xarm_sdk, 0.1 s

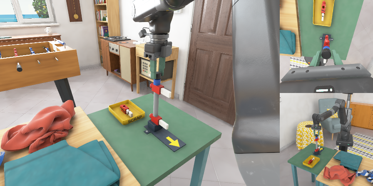R 485 -362 268, 0 0 -100, -14 -99 0, 39. Base. Camera 183 185 493, 52 -73 -44, -82 -58 -1
arm.set_servo_cartesian([485.1, -361.8, 267.5, -179.7, -0.1, -8.2])
arm.set_gripper_position(300)
base.move(0.0, 0.0, 0.0)

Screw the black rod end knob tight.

arm.set_servo_cartesian([484.7, -361.5, 267.2, -179.8, -0.2, 19.3])
base.move(0.1, 0.2, 0.0)
